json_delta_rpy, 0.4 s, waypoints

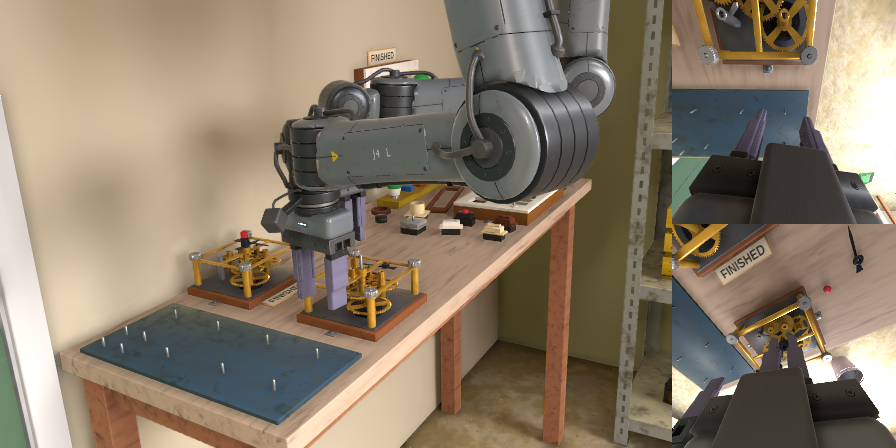R 318 -17 116, 0 0 -100, -27 -96 0, 14. L 259 151 89, 0 0 -100, -98 17 0, 50. Base. Camera -260 836 455, 55 -78 -30, -82 -56 -6

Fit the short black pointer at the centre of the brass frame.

{"right": {"position": {"x": -29.7, "y": 17.8, "z": -3.5}, "rotation": {"roll": 0.0, "pitch": 0.0, "yaw": -9.5}, "grip": 0.00}, "left": {"position": {"x": 0.2, "y": -0.3, "z": 0.1}}}
